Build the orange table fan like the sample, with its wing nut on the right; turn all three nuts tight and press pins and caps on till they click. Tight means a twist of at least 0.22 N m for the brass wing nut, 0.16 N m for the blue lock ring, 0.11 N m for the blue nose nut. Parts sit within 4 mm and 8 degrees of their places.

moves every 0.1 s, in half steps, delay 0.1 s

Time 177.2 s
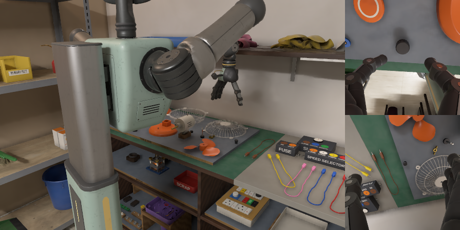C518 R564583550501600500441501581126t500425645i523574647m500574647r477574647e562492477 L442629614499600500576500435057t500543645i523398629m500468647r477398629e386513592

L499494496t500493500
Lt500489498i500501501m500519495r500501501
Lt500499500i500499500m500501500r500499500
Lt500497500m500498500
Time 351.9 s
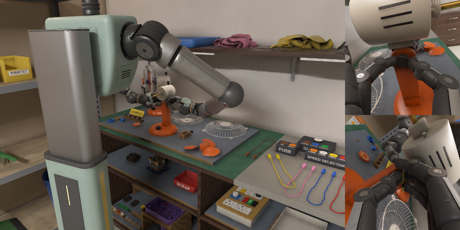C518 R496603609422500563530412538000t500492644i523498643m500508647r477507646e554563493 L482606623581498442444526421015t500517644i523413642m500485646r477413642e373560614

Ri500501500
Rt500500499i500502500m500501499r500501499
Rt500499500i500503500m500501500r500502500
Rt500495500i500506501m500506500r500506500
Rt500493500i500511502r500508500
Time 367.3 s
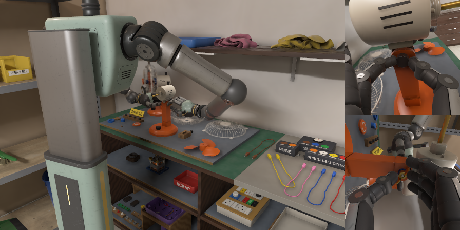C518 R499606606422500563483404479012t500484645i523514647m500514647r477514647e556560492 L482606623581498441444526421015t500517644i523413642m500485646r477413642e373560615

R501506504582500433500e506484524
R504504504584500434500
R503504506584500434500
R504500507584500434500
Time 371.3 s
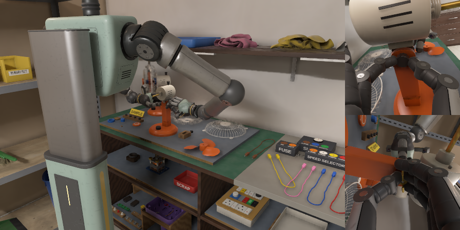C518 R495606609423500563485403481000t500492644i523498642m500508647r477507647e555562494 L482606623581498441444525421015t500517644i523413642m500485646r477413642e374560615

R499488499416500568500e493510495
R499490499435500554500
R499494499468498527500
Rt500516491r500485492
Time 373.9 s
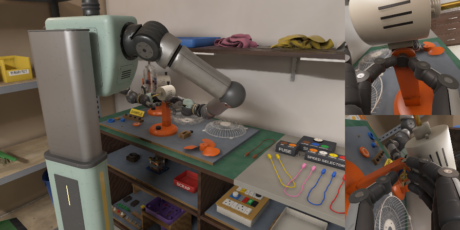C518 R499604606422500563515403518013t500484645i523514647m500515647r477515646e555562490 L482606623581498441444526422015t500517644i523413642m500485646r477413642e374560615

R499508499582500433500
R499508499581500434500
R499508501582500436500
R500506503584500434500
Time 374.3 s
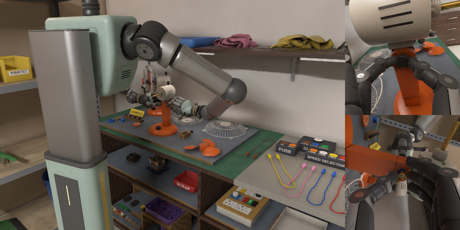C518 R499606606422500563467414460013t500484645i523514647m500515647r477515646e556560493 L482606623581498441444526422015t500517644i523413642m500485646r477413642e374560615

R501506504584500434500
R504504504582500433500
R504502504582500433500e507484526
R505500506584502434500
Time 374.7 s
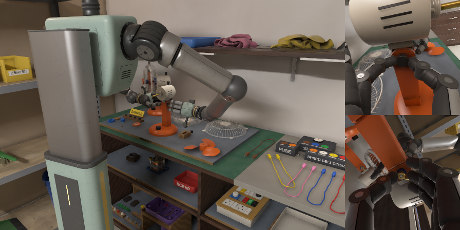C518 R500608607422500563439476424013t500484645i523514647m500515647r477515646e558557497 L482606623581498441444526422015t500517644i523413642m500485646r477413642e374560615

R504500507584500434500
R503498506581500434500
R504494507581500434500
R504492504582500436500
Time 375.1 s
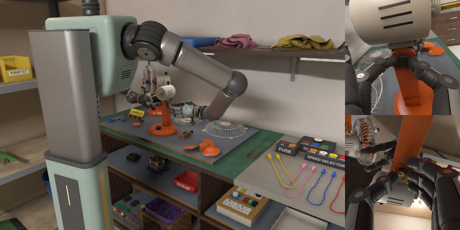C518 R501608609422501563446552433013t500484645i523514647m500515647r477515646e559554501 L482606623581498441444526422015t500517644i523413642m500485646r477413642e374560615

R503492506579500438500
R495494507553500457500
R487496509
R480498510
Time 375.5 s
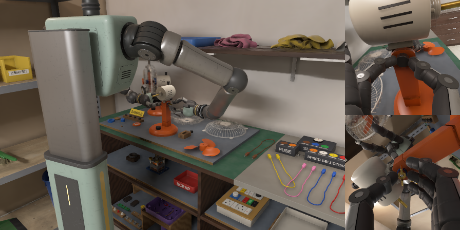C518 R501607611422501563469586460013t500484645i523514647m500515647r477515646e559552504 L482606623581498441444526422015t500517644i523413642m500485646r477413642e374560615

R481498512
R488498508
R494498503t500502500i500499500m500498500r500499500
Rt500506500i500495500m500495500r500496500
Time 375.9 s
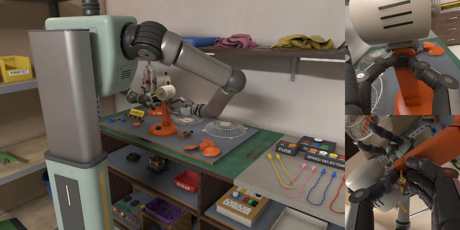C518 R498607613422501563468586460013t500484645i523514647m500515647r477515646e559553506 L482606623581498441444526422015t500517644i523413642m500485646r477413642e374560615

Rm500494500
Rt500500499i500495500m500494500r500496500
Rt500499499i500495500m500494500r500496500
Ri500495500m500497499r500496500
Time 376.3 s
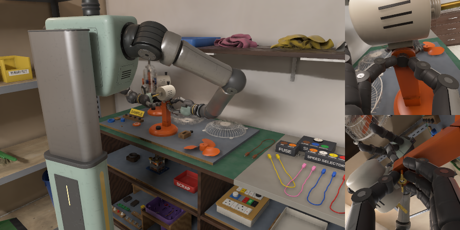C518 R498607613422501563468586460006t500486646i523510647m500510647r477511646e559553506 L482606623581498441444526422015t500517644i523413642m500485646r477413642e374560615

Ri500495500m500500499r500496500
Rr500495500
Rt500503499i500499499m500497499r500499500
Rt500509496i500497498m500494498r500498498
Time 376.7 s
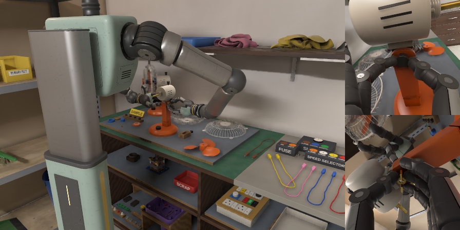C518 R498607613422501563468586460006t500485645i523505647m500509647r477506647e558553506 L482606623581498441444526422015t500517644i523413642m500485646r477413642e374560615

R499498499497500503500t500510496i500497498m500493498r500498498
R496500496471500524500t500511495i500496498m500493497r500496497
R493504493440500550500t500511495i500496498m500491496r500495497e495512494
R492504491422500563500t500512495i500496498m500490496r500492497
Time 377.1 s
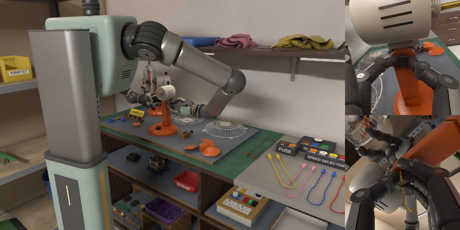C518 R498607613422500563454568443001t500489643i523501644m500507646r477507645e558554505 L482606623581498441444526422015t500517644i523413642m500485646r477413642e374560615

R491502490416500566500t500514494i500496498m500490496r500492497
R491500487416500566500t500514493r500491496
R491498490419500566500t500516492i500497499m500489495r500491496
R491496490419500566500
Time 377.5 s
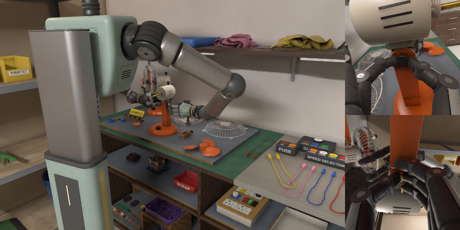C518 R497608611423500563437506423000t500489643i523498643m500506646r477506645e557557502 L482606623581498441443526422015t500517644i523413642m500485646r477413642e374560615

R491496490419500566500r500490496
R492494491416500566500m500489495
R492492491416500566500e495510488
R493492493416500566500e495510488
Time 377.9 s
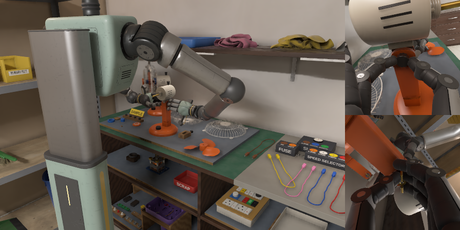C518 R496607610423500563452434442000t500490643i523496642m500506646r477506646e556560497 L482606623581498441443526422015t500517644i523413642m500485646r477413642e374560615

R495490494418500567500e492512488
R495490494418500567500
R496490496416500566500
R497490497416498566500
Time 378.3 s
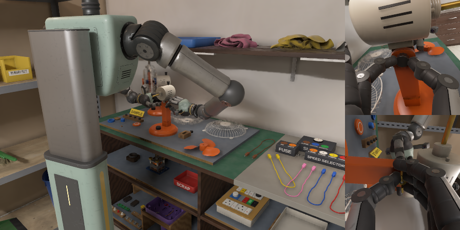C518 R495605609423500563496400495000t500490643i523496642m500506646r477507646e555562494 L482606623581498441443525422015t500517644i523413642m500485646r477413642e374560615

R497490500421498564500t500515493i500499500m500488495r500488495
R496494498449500542500
R496498496479500516500
hold
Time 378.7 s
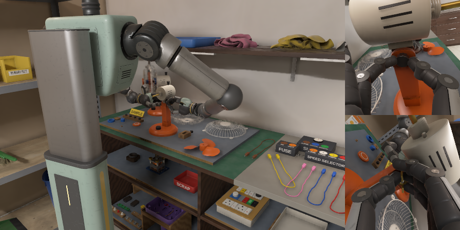C518 R495603610423500564532413538000t500491643i523495642m500507647r477506646e553565492 L482606623581498441443525422015t500517644i523413642m500485646r477413642e374560615

Rt500515493i500499500m500485494
Rt500512495m500488495r500490496
Rt500505498m500495498r500496498
Rt500499500i500501500m500500499r500501500
Rm500501500 Lm500544469
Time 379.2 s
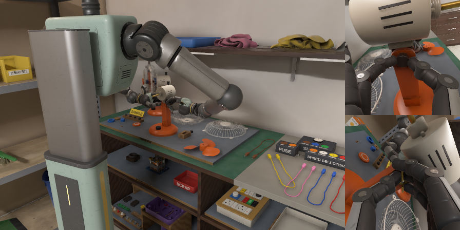C518 R496603609423500564532414539000t500491644i523494642m500507647r477507646e552565492 L482606623581498441443526422015t500517644i523413642m500485646r477413642e374560615

R494498497t500499499i500502500
Rt500499499i500503500m500500499r500500499
Rt500497499i500504500m500502499r500502499
Rt500494501i500509502m500506500r500506500
Rt500494501i500514503m500507499r500507500
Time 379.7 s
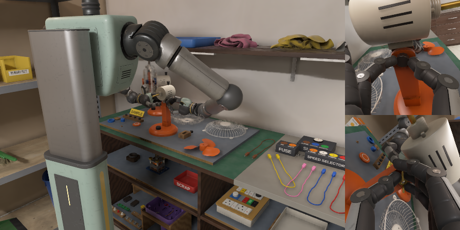C518 R495603609423500563532414540004t500488643i523498642m500510647r477509646e552565491 L482606623581498441443526422015t500517644i523413642m500485646r477413642e374560615

Ri500514504m500504500r500507501
Rt500498501r500504500
R506498495t500500501i500506502r500500501
R512498489500500500500i500505501r500499500
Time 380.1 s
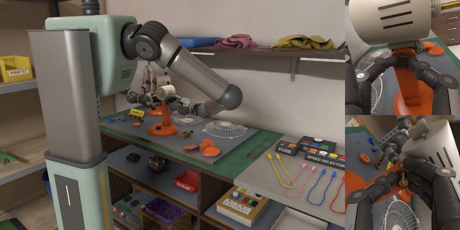C518 R495603609422500563532414539014t500484644i523510645m500515646r477516646e552565491 L482606623581498441443526422015t500517644i523413642m500485646r477413642e374560615

R515498487i500504501r500498500
R513500485503500497500i500502500
R508502488531500474500
R500506492562500449500
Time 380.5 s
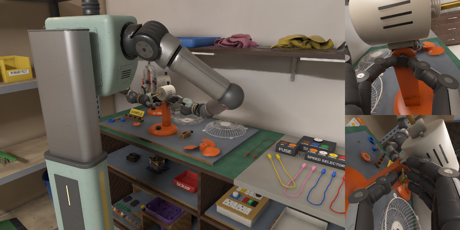C518 R498604606423500563530412536013t500484645i523515646m500515647r477515647e554563489 L482606623581498441443526422015t500517644i523413642m500485646r477413642e374560615

R499508496578500437500
R499508499581500434500e512484519
R500508500582500433500
R501508501584500434500
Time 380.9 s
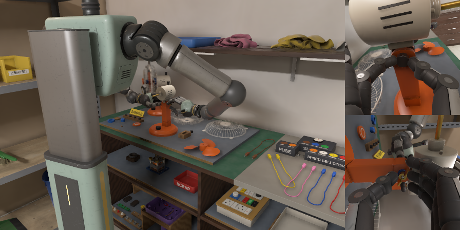C518 R498606606422501563484403481013t500484645i523515646m500515647r477515647e556560492 L482606623581498441443526422015t500517644i523413642m500485646r477413642e374560615

R501508501582500436500
R500506503582500433500
R503504506582500433500
R504502507582500433500
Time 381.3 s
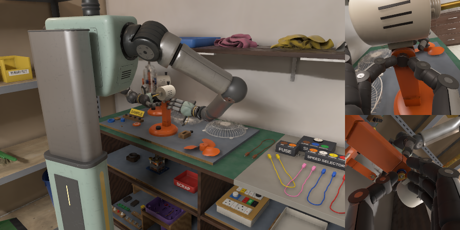C518 R499607607422500563446449433013t500484645i523515646m500515647r477515647e557558495 L482606623581498441443526422015t500517644i523413642m500485646r477413642e374560615

R503500506582500436500
R505500506584500434500
R505498506581500434500e506484527
R504494507582500433500e506480527
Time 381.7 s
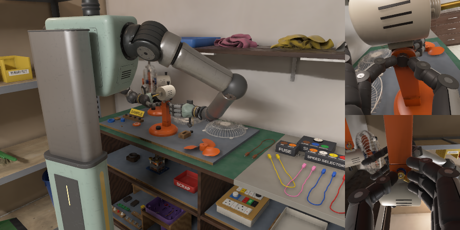C518 R501608608422500563439525425013t500484645i523515646m500515647r477515647e558555500 L482606623581498441443526422015t500517644i523413642m500485646r477413642e374560615

R503492506584500434500e505484523
R501492504579500438500
R495494507550500460500
R487496509521500484500
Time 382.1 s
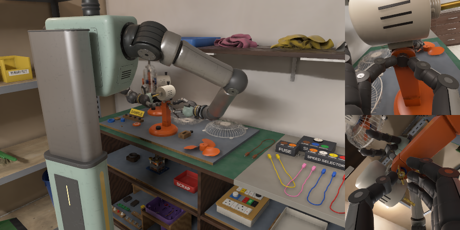C518 R502607610422500563465583457013t500484645i523515646m500515647r477515647e559552504 L482606623581498441443526422015t500517644i523413642m500485646r477413642e374560615

R481498512
R483498511
R487498506
Rt500501500i500499500m500499500r500499500
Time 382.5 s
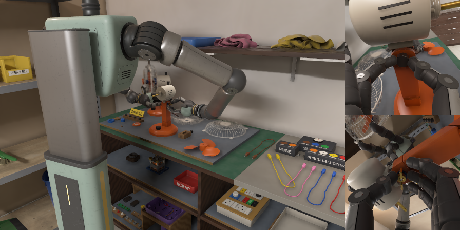C518 R499607612422500563468586461013t500484645i523515646m500515647r477515647e559553506 L482606623581498441443526422015t500517644i523413642m500485646r477413642e374560615

Rt500505500i500496500m500495500r500495500
Rt500501500
R497498500t500499500i500496500m500495500r500495500
Rt500499500i500496500m500495500r500495500
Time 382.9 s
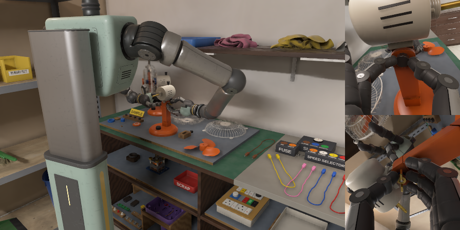C518 R498607613422500563468586461008t500485645i523512646m500511647r477511647e558553506 L482606623581498441443526422015t500517644i523413642m500485646r477413642e374560615

Ri500496500m500495500r500495500
Ri500496500m500495500r500495500
Ri500496501m500500499
Rt500503499i500499500m500497499r500499499
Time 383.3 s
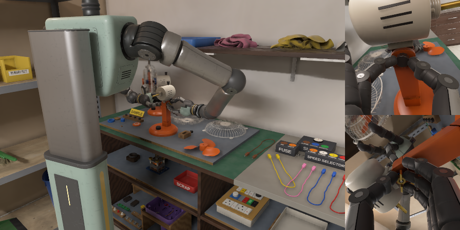C518 R498607613422500563468586460007t500484645i523508646m500508647r477506647e558553506 L482606623581498441443526422015t500517644i523413642m500485646r477413642e374560615

Rt500511495i500496498m500494497r500495497
Rt500518492i500493496m500489496r500492496
Rt500515494i500495497m500491496r500493497
R497498497497500503500m500489496r500492497
R495502494468500524500t500514494i500498499m500488495r500491496
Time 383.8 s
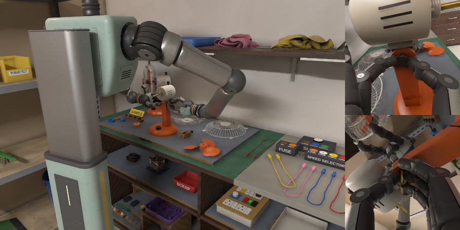C518 R498607613422500563468586461002t500488644i523502644m500508647r477505646e558553506 L482606623581498441443526422015t500517644i523413642m500485646r477413642e374560615

R495504491437500550500t500515492i500497498m500487494r500490495
R492504488421500564500t500516492r500489495
R489502488418500567500t500516492i500497499m500488495r500487494
R489500488416500566500m500488495
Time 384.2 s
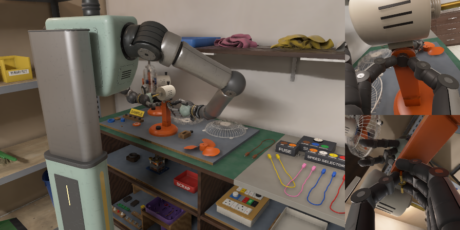C518 R498608612423500563446552434000t500490643i523499642m500506646r477505646e558556503 L482606623581498441443525422015t500517644i523413642m500485646r477413642e374560615

R489498488415500567500
R489496488416500568500e494512487
R491496490418500567500
R491494490416500568500
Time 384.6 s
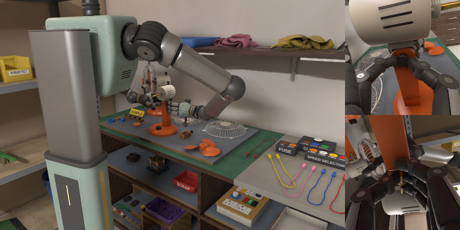C518 R496608610423500563440468427000t500489643i523497642m500505646r477505646e556559498 L482606623581498441443525422015t500517644i523413642m500485646r477413642e374560615

R492492491415500567500
R493492493416500566500
R493492493418500567500r500486493
R495490494418500567500
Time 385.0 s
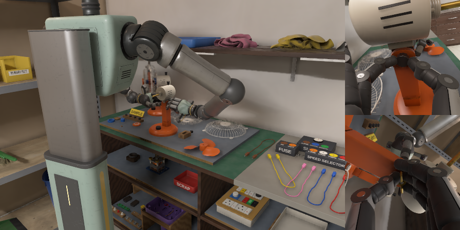C518 R495606609423500563472410466000t500489643i523497642m500506647r477506647e555562494 L482606623581498441443526422015t500517644i523413642m500485646r477413642e374560615

R496490496416498566500
R497490497416498566500e493510495
R497492497421500564500e493510495
R496494496447500543500e494510497
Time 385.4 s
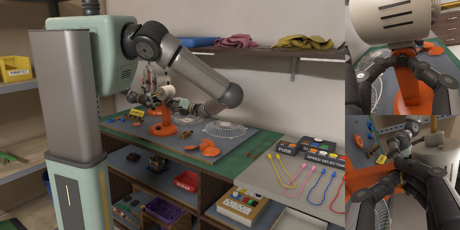C518 R495604609422500563514403518000t500490643i523497642m500506647r477506647e553564492 L482606623581498441443525422015t500517644i523413642m500485646r477413642e374560615

R495498494
Rt500515493m500487494r500484492
hold
Rt500512495m500490495r500487494 Lt500471485m500547462
Rt500504498m500496498r500495498 Lt500465480m500552452
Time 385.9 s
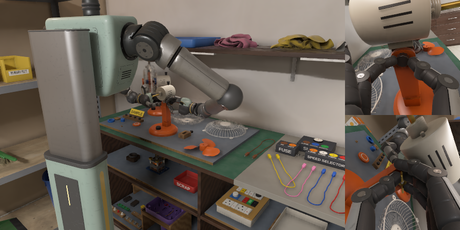C518 R495603610423500564532414539000t500490643i523497642m500506647r477506647e553565492 L482606623581498441443525422015t500517644i523413642m500485646r477413642e374560615

Rt500499500m500501500r500501500 Lt500464478m500553450
Ri500501500
Rt500499500i500502500
Rt500499499m500500499r500500499
Rt500497499i500504500m500502499r500502499
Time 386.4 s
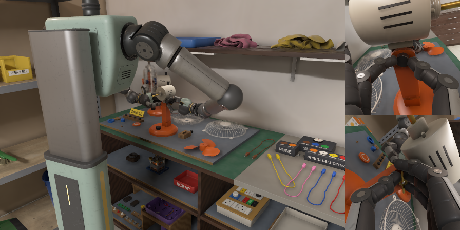C518 R495603609423500563532414539002t500489643i523499642m500509647r477509647e553565491 L482606623581498441443526422014t500517644i523413642m500485646r477413642e374560615

Rt500496500i500504500m500503499r500503499
Rt500497500m500503499r500503499
Rt500499500m500502500r500502499
R499498499t500501500
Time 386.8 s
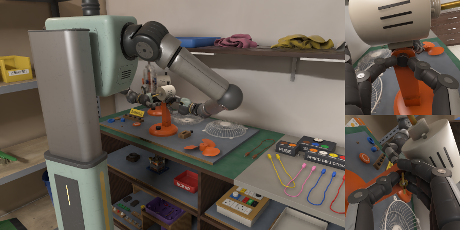C518 R495603609422500563532414539008t500486643i523502642m500512646r477513647e553565492 L482606623581498441443526422014t500517644i523413642m500485646r477413642e374560615

R506498495t500502500m500500501
R512498489r500499500
R515498487
R513500485503500497500t500499501i500507503m500503500r500502501
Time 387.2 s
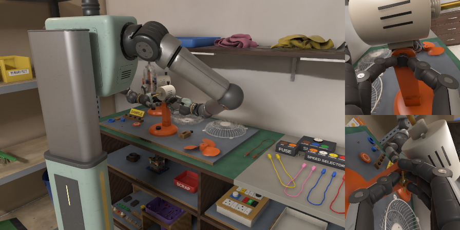C518 R497603607422500563532414539007t500487643i523502642m500512647r477512646e553564490 L482606623581498441443526422014t500517644i523413642m500485646r477413642e374560615

R508502488529500476500t500498502i500509504
R502506493562500449500t500497502i500510504
R499508496579500436500m500501500r500501500
R499508499582500433500i500504501
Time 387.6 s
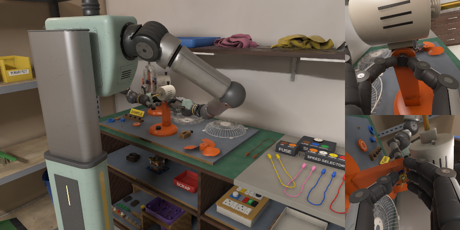C518 R498605606422500563503400504012t500485645i523512646m500515647r477514647e555562490 L482606623581498441443526422014t500517644i523413642m500485646r477413642e374560615

R499508501581500434500t500499500
R500508503584500434500
R501508501584500434500t500499500
R501506501582500433500i500501500e507486523
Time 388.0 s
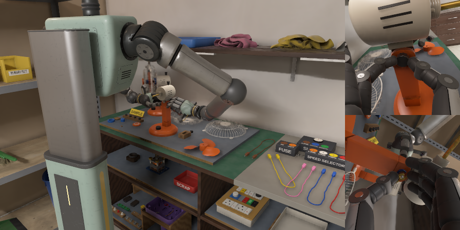C518 R499607606422500563457426447013t500484645i523514646m500515647r477514647e556560493 L482606623581498441443526422014t500517644i523413642m500485646r477413642e374560615

R504504504581500434500
R504502507581500434500
R503502506582500433500
R504500507584500434500
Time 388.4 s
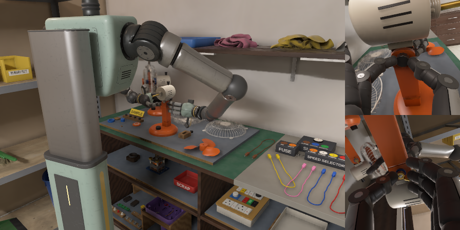C518 R500608608422501563437496422013t500484645i523514646m500515647r477514647e558557497 L482606623581498441443526422014t500517644i523413642m500485646r477413642e374560615

R504496507584500434500
R504494507581500434500
R504492504581500434500
R501492504579500438500e503484524
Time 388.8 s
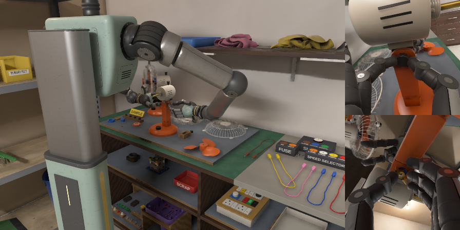C518 R501607609422501563454567442013t500484645i523514646m500515647r477514647e559554501 L482606623581498441443526422014t500517644i523413642m500485646r477413642e374560615

R495494507554500459500
R487498509
R481500512
R481498512
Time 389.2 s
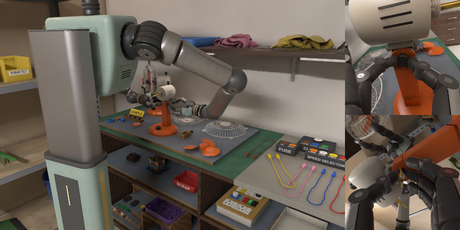C518 R499607612422500563468586460013t500484645i523514646m500515647r477514647e559553505 L482606623581498441443526422014t500517644i523413642m500485646r477413642e374560615

R487498506
R493498501t500501500i500499500m500498500r500498500
Rt500501500i500496500m500494500r500495500
Rr500495500
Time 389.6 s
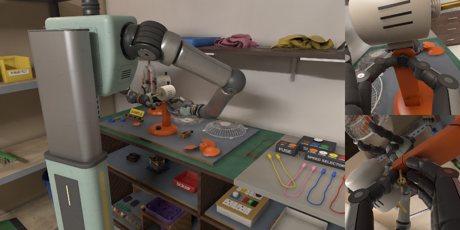C518 R498607613422500563468586460012t500484645i523514646m500514647r477514647e558554506 L482606623581498441443526422014t500517644i523413642m500485646r477413642e374560615

Ri500496501m500494500r500494500
Ri500495500m500494499r500494500
Ri500495500m500497499r500494500
Ri500494500m500499499
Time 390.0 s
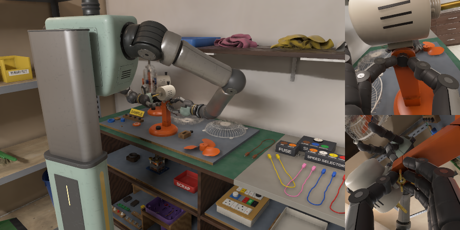C518 R498607613422500563468586460007t500484645i523509647m500509647r477507647e558554506 L482606623581498441443526422014t500517644i523413642m500485646r477413642e374560615

R497498500t500515494i500494497m500491496r500493496
Rt500529484i500487493m500483492r500486492
Rt500540472i500481488m500476487r500479487
R497498497497500503500t500536474i500485491m500475487
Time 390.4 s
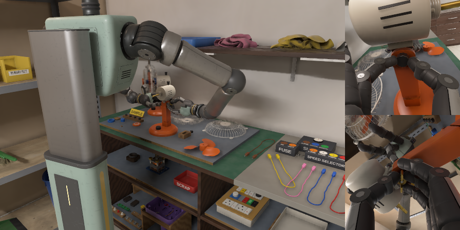C518 R498607613422500563468586460001t500489643i523499643m500508647r477504646e558554506 L482606623581498441443526422014t500517644i523413642m500485646r477413642e374560615

R493502493466500525500t500533476m500473485r500478487
R489506491432500554500t500527481i500497499m500471484r500476486
R486506488413500568500i500500501
R485504487409500572500t500529479m500474486r500477487
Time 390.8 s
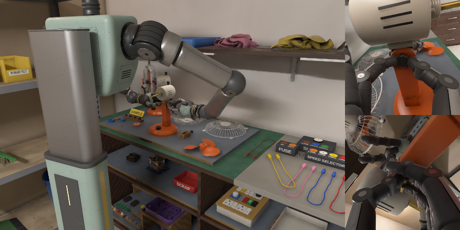C518 R498607612423500563445549433000t500495641i523488636m500508647r477506647e558556503 L482606623581498441443526422014t500517644i523413642m500485646r477413642e374560615

R485502487410500574500
R485500487410500574500
R485498487409500572500e495514486
R486494488409500572500
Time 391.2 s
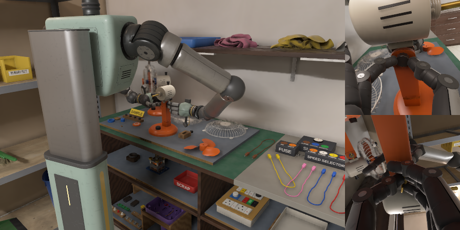C518 R496608610422500563440468427000t500495641i523488637m500508647r477507647e556559499 L482606623581498441443525422014t500517644i523413642m500485646r477413642e374560615

R488492490408500574500
R489490491409500572500
R490488492409500572500
R492486494412500570500
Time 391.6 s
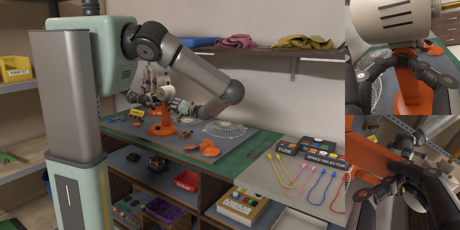C518 R495606609423500563469412463000t500495641i523488637m500509648r477508647e555562495 L482606623581498441443525422014t500517644i523413642m500485646r477413642e374560615

R493488495440500547500r500473485
R493490498475500520500
hold
hold
